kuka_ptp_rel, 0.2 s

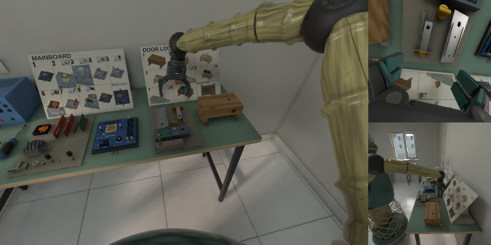R joints 120 3 54 76 137 63 -144, 810 178 903, -3 16 -99, -28 95 16, 112. Torso joints 488. Camera 132 13 1342, 73 12 -68, 16 -99 0

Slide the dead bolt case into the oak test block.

PTP_REL {A1 -0.06, A2 -0.26, A3 -0.61, A4 -0.67, A5 0.54, A6 0.54, A7 -2.43}
GRIP(112.0)
SET_torso({t1 1.7})
